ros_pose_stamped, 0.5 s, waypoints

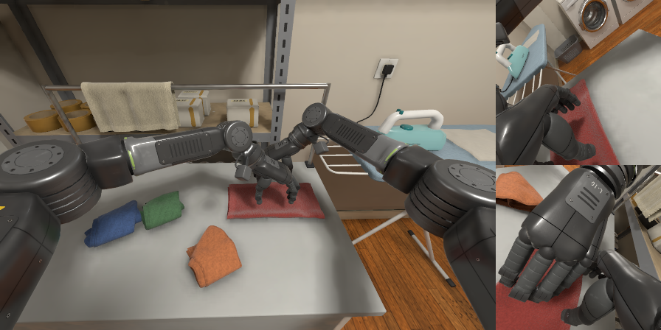R 640 -80 878, 0 3 -100, 1 100 3, 72, tips 15 3 125, 21 90 126, 4 90 125, -12 91 122, -27 91 109. L 548 -77 881, 0 -3 -100, -6 100 -3, 72, tips 15 -3 125, 21 -90 126, 4 -90 125, -13 -91 121, -28 -92 108. Base. Head 0 27. Camera 171 -1 1279, 80 0 -59, 0 -100 0
right_pose: {position: {x: 0.6396, y: -0.0805, z: 0.8784}, orientation: {x: 0.006, y: 1.000, z: 0.013, w: 0.001}}
right_gripper: {position: 0.0719}
right_thumb: {thumb_x: 0.0151, thumb_y: 0.0032, thumb_z: 0.1246}
right_index: {index_x: 0.0211, index_y: 0.0900, index_z: 0.1258}
right_middle: {middle_x: 0.0039, middle_y: 0.0903, middle_z: 0.1252}
right_ring: {ring_x: -0.0124, ring_y: 0.0912, ring_z: 0.1216}
right_little: {little_x: -0.0269, little_y: 0.0910, little_z: 0.1085}
left_pose: {position: {x: 0.5480, y: -0.0771, z: 0.8812}, orientation: {x: 0.028, y: -1.000, z: 0.013, w: 0.000}}
left_gripper: {position: 0.0718}
left_thumb: {thumb_x: 0.0150, thumb_y: -0.0034, thumb_z: 0.1247}
left_index: {index_x: 0.0209, index_y: -0.0903, index_z: 0.1256}
left_middle: {middle_x: 0.0040, middle_y: -0.0901, middle_z: 0.1252}
left_ring: {ring_x: -0.0127, ring_y: -0.0908, ring_z: 0.1215}
left_little: {little_x: -0.0278, little_y: -0.0924, little_z: 0.1080}
base: {forward: 0.0000, left: 0.0000, turn_left: 0.000}
head: {pan: -0.001, tilt: 0.471}

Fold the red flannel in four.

right_pose: {position: {x: 0.6396, y: -0.0782, z: 0.8411}, orientation: {x: -0.012, y: 1.000, z: 0.010, w: 0.000}}
right_gripper: {position: 0.0728}
right_thumb: {thumb_x: 0.0153, thumb_y: 0.0029, thumb_z: 0.1245}
right_index: {index_x: 0.0211, index_y: 0.0902, index_z: 0.1258}
right_middle: {middle_x: 0.0039, middle_y: 0.0902, middle_z: 0.1252}
right_ring: {ring_x: -0.0125, ring_y: 0.0910, ring_z: 0.1216}
right_little: {little_x: -0.0274, little_y: 0.0929, little_z: 0.1084}
left_pose: {position: {x: 0.5491, y: -0.0785, z: 0.8437}, orientation: {x: 0.011, y: -1.000, z: 0.010, w: 0.000}}
left_gripper: {position: 0.0717}
left_thumb: {thumb_x: 0.0151, thumb_y: -0.0030, thumb_z: 0.1247}
left_index: {index_x: 0.0209, index_y: -0.0904, index_z: 0.1253}
left_ring: {ring_x: -0.0127, ring_y: -0.0906, ring_z: 0.1215}
left_little: {little_x: -0.0278, little_y: -0.0924, little_z: 0.1086}
base: {forward: 0.0004, left: 0.0001, turn_left: 0.000}
head: {pan: -0.001, tilt: 0.472}
